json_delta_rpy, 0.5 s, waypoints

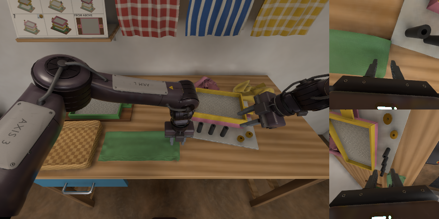R 480 -299 170, 31 42 -85, -94 0 -34, 36. L 461 -58 34, 0 0 -100, 1 -100 0, 37. Base. Head 0 47. Camera 135 -3 596, 68 0 -73, 0 -100 0

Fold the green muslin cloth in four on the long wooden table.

{"right": {"position": {"x": 0.1, "y": -0.1, "z": -0.1}, "rotation": {"roll": -0.1, "pitch": 0.0, "yaw": 0.0}}, "left": {"position": {"x": 0.1, "y": -2.5, "z": -20.2}}, "base": {"forward": 0.0, "left": 0.2, "turn_left": 0.0}}
